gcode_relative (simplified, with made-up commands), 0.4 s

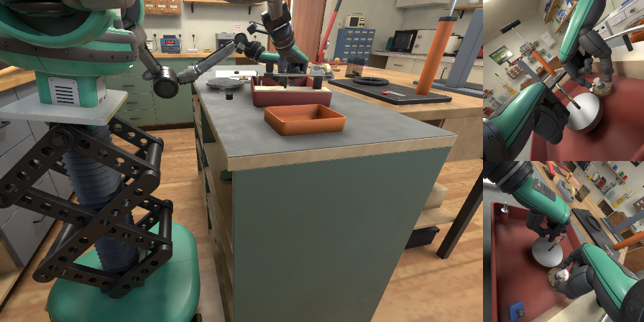R 579 77 906, 3 2 -100, 85 53 3, 14, tips 15 26 124, 15 67 126, 6 44 74, -10 40 66, -22 39 60. L 611 171 896, 35 -23 -91, -77 48 -42, 0, tips 21 -43 81, 18 -45 124, 6 -44 74, -10 -40 67, -22 -39 60. Base. Camera 233 -687 1057, 22 86 -47, 97 -24 1

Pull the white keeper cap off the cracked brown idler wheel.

T1 G91 G1 X0.0 Y0.0 Z0.0 A0.0 B0.0 C0.0 S5.0
T1 M100 (thumb) 0.1 5.2 0.0
T1 M100 (index) 0.7 -7.9 0.3
T2 M100 (index) -0.6 -1.9 0.2
